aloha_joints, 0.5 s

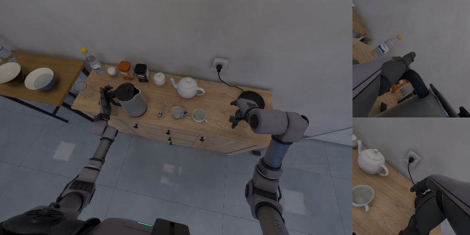R joints 20 18 122 -163 103 -171, 495 -209 255, 0 0 -100, 100 0 0, 96, tips 15 -12 123, 26 105 124, 5 106 125, -16 106 122, -40 102 103. L joints -5 25 76 9 23 107, 541 437 157, 79 -61 8, -61 -79 -5, 0, tips 62 -99 77, 27 -114 114, 5 -111 120, -15 -95 114, -34 -76 96. Torso joints 514. Base. Camera 215 11 801, 36 7 -93, 20 -98 0
[-0.088, 0.438, 1.332, 0.163, 0.410, 1.866, 0.00, 0.062, -0.099, 0.077, 0.027, -0.114, 0.114, 0.005, -0.111, 0.120, -0.015, -0.095, 0.114, -0.034, -0.076, 0.096, 0.352, 0.307, 2.121, -2.839, 1.803, -2.978, 1.00, 0.015, -0.012, 0.123, 0.026, 0.105, 0.124, 0.005, 0.106, 0.125, -0.016, 0.106, 0.122, -0.040, 0.102, 0.103, 0.514, 0.000, 0.000, 0.000]

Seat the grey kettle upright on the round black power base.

[-0.088, 0.435, 1.337, 0.172, 0.404, 1.858, 0.18, 0.058, -0.100, 0.078, 0.027, -0.115, 0.113, 0.005, -0.134, 0.115, -0.019, -0.138, 0.104, -0.043, -0.115, 0.091, 0.352, 0.308, 2.121, -2.839, 1.803, -2.978, 1.00, 0.015, -0.012, 0.123, 0.026, 0.105, 0.124, 0.005, 0.106, 0.125, -0.016, 0.106, 0.122, -0.040, 0.102, 0.103, 0.514, 0.000, 0.000, 0.000]
